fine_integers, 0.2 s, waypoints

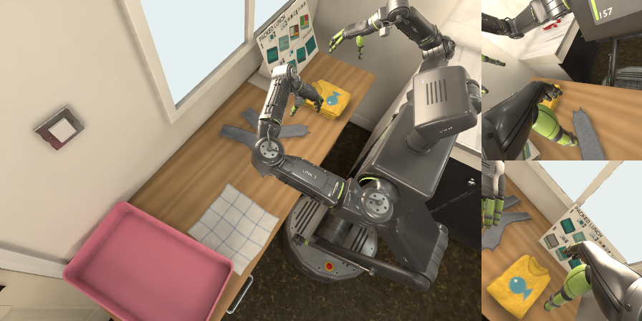R 379 -351 267, 0 0 -100, 96 27 0, 96, tips 15 -12 123, 21 106 124, 4 106 125, -13 107 122, -28 104 102. L 384 -73 168, -2 -1 -100, 65 76 -2, 92, tips 15 7 124, 21 -99 126, 4 -101 125, -12 -101 122, -28 -101 104. Base. Camera 175 624 980, 30 -39 -87, -80 -60 -1
37940,-35079,26705,19005,24955,-42,9600,1497,-1205,12306,2111,10565,12424,396,10632,12533,-1254,10668,12163,-2814,10435,10223,38440,-7341,16838,-10846,-29350,195,9207,1520,683,12420,2098,-9947,12553,405,-10103,12534,-1248,-10083,12175,-2824,-10062,10438,0,0,0

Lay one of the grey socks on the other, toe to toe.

37963,-35088,26694,18994,24942,-35,9600,1492,-1200,12307,2112,10562,12425,393,10631,12533,-1256,10666,12164,-2816,10434,10224,38333,-8385,14579,-10797,-29379,232,5455,1521,-1333,12449,2098,-7890,12530,407,-8118,12531,-1248,-8133,12162,-2770,-8585,10921,30,52,0
